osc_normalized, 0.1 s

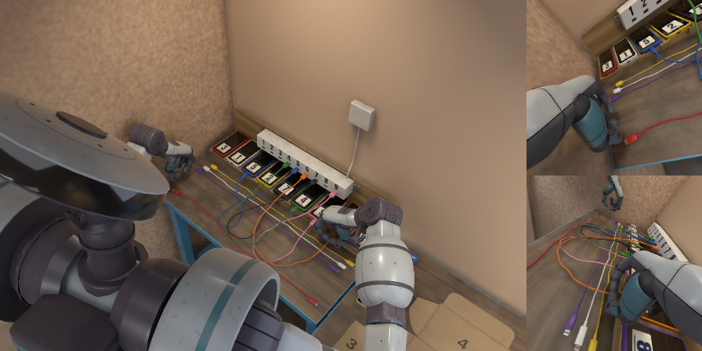R 622 -208 32, -4 8 -100, 42 91 5, 0, tips 30 46 134, 34 65 136, 9 55 85. L 655 363 57, -9 6 -99, -98 14 10, 4, tips 24 -41 133, 27 -76 135, 9 -54 93. Base. Camera -199 -361 1177, 62 29 -72, 41 -91 -1

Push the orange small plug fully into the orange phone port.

[-0.007, 0.005, -0.002, 0.000, 0.000, 0.000, 1.00, 0.009, -0.016, 0.009, 0.000, 0.000, 0.000, 0.000, 0.000, 0.000, 0.000, 0.000, 0.000, 0.000, 0.000, 0.000, 0.93, 0.000, 0.000, 0.000, 0.000, 0.000, 0.000, 0.000, 0.000, 0.000, 0.000, 0.000, 0.000]
